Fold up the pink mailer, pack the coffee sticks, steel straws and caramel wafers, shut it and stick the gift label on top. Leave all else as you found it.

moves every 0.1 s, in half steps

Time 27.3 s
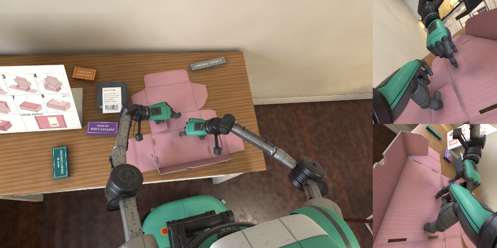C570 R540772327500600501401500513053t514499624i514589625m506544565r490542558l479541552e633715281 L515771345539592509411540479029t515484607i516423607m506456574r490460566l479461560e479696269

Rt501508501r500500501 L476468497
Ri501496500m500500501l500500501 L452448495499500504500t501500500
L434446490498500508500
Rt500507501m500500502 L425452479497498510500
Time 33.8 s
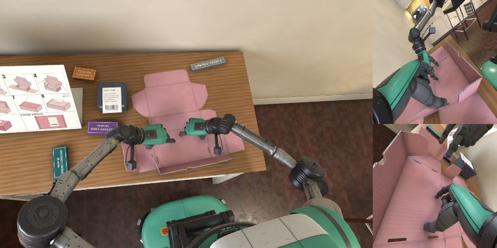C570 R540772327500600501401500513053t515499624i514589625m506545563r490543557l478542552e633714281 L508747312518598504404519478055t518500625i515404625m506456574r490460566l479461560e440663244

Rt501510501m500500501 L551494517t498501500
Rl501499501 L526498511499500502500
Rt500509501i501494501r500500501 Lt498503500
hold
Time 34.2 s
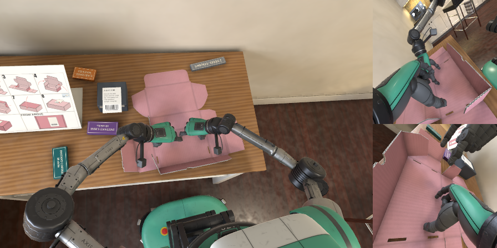C570 R540772327500600501401500513053t515499624i515589625m506545565r490543557l479541552e633714281 L513746313517599504404517478057t516502625i515404625m506456574r490460566l479461560e443661249

Rm500499501
hold
Rt500511501i501494500 L493502504t500499500i500501500
Rm500500499 L455498496500502492500t500495501i500506501m500500499r500500499
Rr500500499 L416494489502502486500t500499500i500502500m500500499r500501500
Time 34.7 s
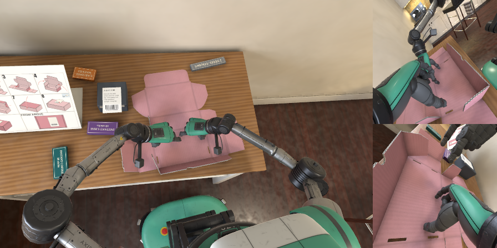C570 R540772327500600501401500513052t515499624i515589625m506544565r490542558l479541552e633714281 L509745313519598504404519479055t515501625i515406626m506456574r490460566l479461560e441662246

Rt500510501 L397492483503500482500t500496501i500505501
L394492485503502482500t500487501i501513501m500500498r500500498l500500498
Rt500509501i500495501m500500501 L398500486503502480500t500499499i500500499m500500501r500499500l501500500
Ri501495501r500500501 L402512485503502476500t500496500i500504500m500500499r500499499l500500499
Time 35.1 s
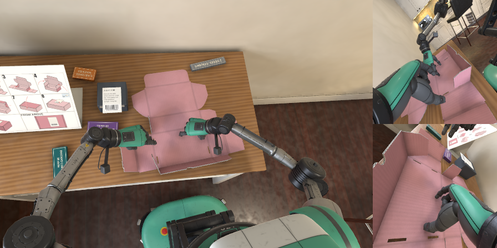C570 R540772327500600501401500513053t515499624i515589625m506544564r490542557l479541552e633714281 L488744308532594508408533480041t515492626i515416627m506456573r490460565l479461559e434668232

Rl500500501 L406530486503500474500t500507499i500493499m500500502r500500501l500500501
Rm500500501 L418546489505500474500t500502499m500500501e505538505
L450562494503500480500
L487570503501500488500
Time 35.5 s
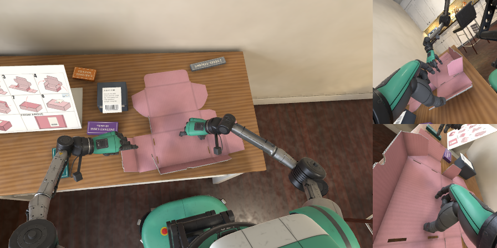C570 R540772327500600501401500513053t515499624i514589625m506544566r490542558l478541553e633715281 L472752305548587511415549482049t515497624i515409626m506457574r490460566l479461559e434676232

Ri501494501 L516566509
Rt501510501m500500499 L534556514
Rl500500499 L542542514
Rr500500499 L544532514499500504500
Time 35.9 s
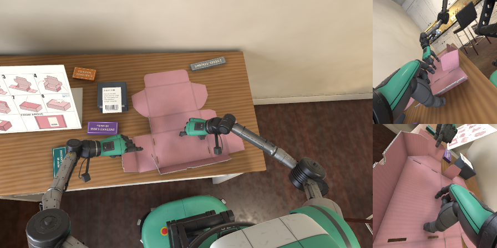C570 R540772327500600501401499513052t515499624i515589626m506544565r490542558l478541553e633715281 L478763306550586511416551482049t515497624i515409626m506456574r490460566l479461559e438683237

Rt500511501i501493500 L542522514
Rt500512501i501492500m500501499l500501499 L536516512
Rm500501498r499501499 L520510510
Ri501493501 L509502507t500502501i500499500
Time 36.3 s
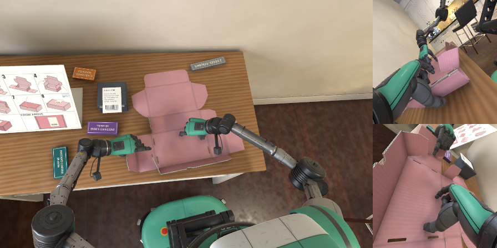C570 R540772327500600501401500513053t515499624i515589625m506545564r490542557l478542552e633715281 L485766308549587511415550482049t515497624i515409626m506456574r490460566l479461559e440684239

Rt500511501 L509486507498500506500
Ri501494501 L515472506496500513500t499504500i499497500
Rt500510501m500500501 L524460509495500519500i500498500
Rt500511501 L532454511493500523500t500503500i500497500
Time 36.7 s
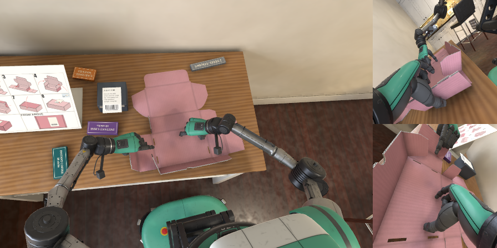C570 R540772327500600501401499513053t515499624i515589626m506545563r489543557l478542552e633715281 L488761308541591509411542481056t515502624i515406626m506456574r490460566l479461559e438678238

L540452513493500523500t500501500i500499500e496442507
L544456514494500521500t500499500i500498500e502444515
L548462515495500519500
L551468517496500515500t500496501
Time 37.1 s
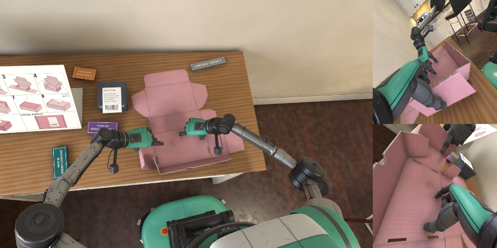C570 R540772327500600501401499513053t515499624i514589626m506545564r489543557l478542552e633715281 L496752310526596506406527480061t514506624i515404626m506456574r490460566l479461559e438667241

L553472517497500512500t500495501
L556480516497500510500e516480525
L558488516498500508500t501495501e519486528
L555494518498500506500t501495501e520492531
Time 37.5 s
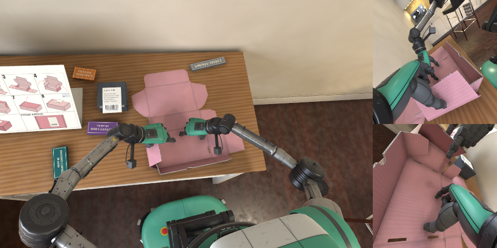C570 R540772327500600501401499513053t515499624i515589626m506545564r489543557l478542552e633714281 L508747313518598504404519479059t514504624i515404626m506456574r490460566l479461559e441662246

L535498514t501495501e515494521
hold
Lt501496500
hold
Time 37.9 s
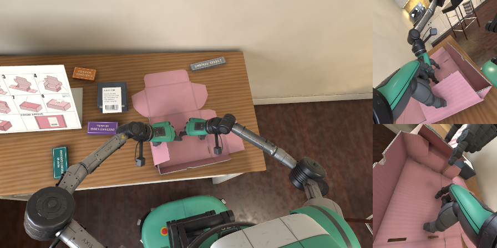C570 R540772327500600501401499513053t515499624i515589626m506545564r489543557l478542552e633714281 L512746314517599504404517479056t515501625i515404626m506456574r490460566l479461559e443661249

hold
hold
L455500496501500490500t500499500
L411494485503500482500
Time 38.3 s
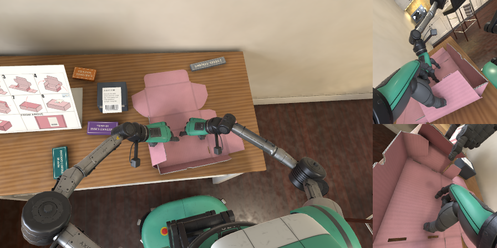C570 R540772327500600501401499513053t515500624i515589626m506545564r489543557l478542552e633714281 L506746312521598505405522479055t516500624i515404626m506456574r490460566l479461560e441662247

L391484480505498476500
L402472481505496474500t500500501
L424470481502486484500t500502500
L445474480499476496500
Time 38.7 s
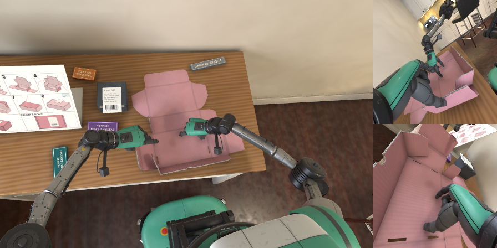C570 R540772327499600501401499513053t515499624i515589626m506545564r489543557l478542552e633714281 L489739307533594510410535473056t515501625i515404626m506456574r490460566l479461560e433666230

L460478480496468505500
L468482481496468507500
L482488491497480503500
L494498500498492501500
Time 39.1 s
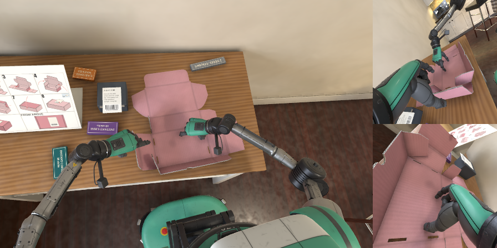C570 R540772327500600501401499513053t515499624i514589626m506545564r489543557l478542552e633714281 L483736304528595514415532457057t515502624i515404626m506456574r490460566l479461560e430665216

hold
hold
hold
Lt500501500i501499500m500500504r500500501
L498502506t500504500i503495500m499497521r499501514l501502505
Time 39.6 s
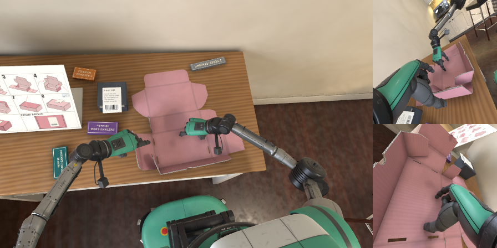C570 R540772327500600501401499513053t515499624i515589626m506545564r489543557l478542552e633714281 L483736304528595514415531457057t515503624i516403626m506457577r490460567l479461560e430664216

Lt500508499i505492499m498475542r498489539l501500525
Lt500509499i505492499m498452544r496456553l497477546
Lm499442529r498440541l492442539
Lr499449517l492437518
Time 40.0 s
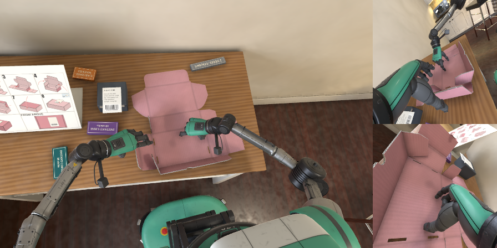C570 R540772327500600501401499513053t515499624i515589626m506545564r489543557l478542552e633714281 L483736304528595514415531457096t515512623i521395624m504405626r487413623l474425609e430664216

Lm500480501r501471501l497460499
Lm500494499r500487498l500483494
Ll500494497
hold
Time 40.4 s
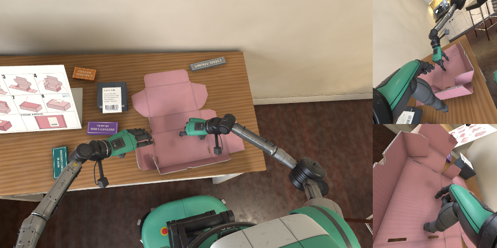C570 R540772327500600501401499513053t515499624i515589626m506545564r489543557l478542552e633714281 L483736304528595514415531457096t515512623i521394624m504394625r487394622l472397603e430664216

hold
R517512499498504501500 L532508517492496512500t500498501i500502501m500502500r500502500l500501501e504494524
R527484499499512504500 L566512531485492525500t500495501i500505501m500503500r500503500l500502501e511480557
R536468504501522511500i501493500 L581512535483492531500t500493502i500506502m500501500r500504500l500503502e518470576
